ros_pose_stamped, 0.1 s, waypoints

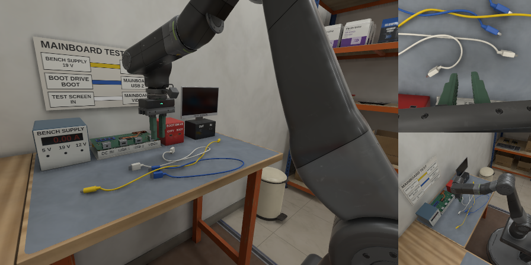R 619 44 90, 0 0 -100, -19 98 0, 21. Base. Camera 68 310 263, 75 -61 -26, -62 -78 3
pose: {position: {x: 0.6186, y: 0.0438, z: 0.0901}, orientation: {x: -0.094, y: 0.996, z: 0.000, w: 0.001}}
gripper: {position: 0.0212}
base: {forward: 0.0000, left: 0.0000, turn_left: 0.000}

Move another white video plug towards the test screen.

pose: {position: {x: 0.6136, y: 0.0574, z: 0.0902}, orientation: {x: -0.176, y: 0.984, z: 0.001, w: 0.001}}
base: {forward: 0.0003, left: 0.0004, turn_left: 0.000}
